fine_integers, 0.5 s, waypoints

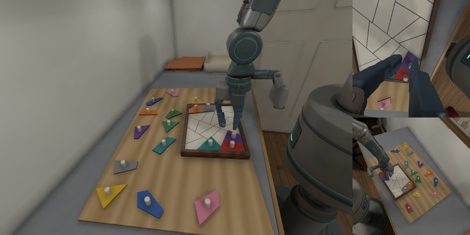R 344 170 76, -2 -1 -100, -93 -36 2, 23. Base. Camera 222 606 428, 52 -62 -59, -80 -59 -8
34360,17016,7594,25716,-17718,-263,2340,0,0,0

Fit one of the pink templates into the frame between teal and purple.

45748,12186,7566,19276,-24696,-62,2337,84,-82,1
